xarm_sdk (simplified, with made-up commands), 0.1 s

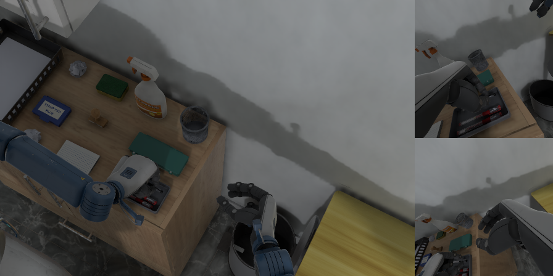R 576 -274 982, 11 89 -44, 92 -26 -30, 24, tips 21 44 177, 34 90 178, 9 89 178, -14 57 94, -30 55 84. L 541 -38 842, 18 -12 -98, -98 -4 -18, 0, tips 21 -56 176, 23 -76 178, 9 -63 95, -14 -59 84, -31 -58 76. Camera 110 -457 2382, 38 21 -90, 48 -88 0
right.set_servo_cartesian([576.1, -274.0, 982.0, -145.3, -58.0, 43.6])
right.set_gripper_position(149)
right.move_thumb(21.2, 44.0, 176.6)
right.move_index(33.5, 89.5, 178.2)
right.move_middle(8.5, 89.1, 178.1)
right.move_ring(-14.3, 56.7, 93.8)
right.move_little(-30.4, 55.4, 84.5)
left.set_servo_cartesian([540.6, -37.9, 841.7, -169.7, -7.3, -88.9])
left.set_gripper_position(0)
left.move_thumb(21.2, -56.0, 176.1)
left.move_index(23.2, -76.3, 177.8)
left.move_middle(9.3, -63.0, 94.7)
left.move_ring(-14.5, -59.3, 83.5)
left.move_little(-30.6, -57.5, 76.2)

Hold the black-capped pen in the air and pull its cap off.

right.move_thumb(20.9, 43.4, 176.6)
right.move_index(33.5, 88.9, 178.2)
right.move_middle(8.6, 89.0, 178.1)
right.move_ring(-14.5, 56.9, 93.7)
right.move_little(-30.0, 55.4, 84.2)
left.set_servo_cartesian([539.8, -36.1, 847.9, -169.8, -10.3, -88.9])
left.move_thumb(21.4, -60.1, 175.0)
left.move_index(23.4, -72.4, 176.6)
left.move_middle(9.3, -62.9, 94.5)
left.move_ring(-14.8, -59.7, 83.1)
left.move_little(-29.9, -57.4, 76.2)
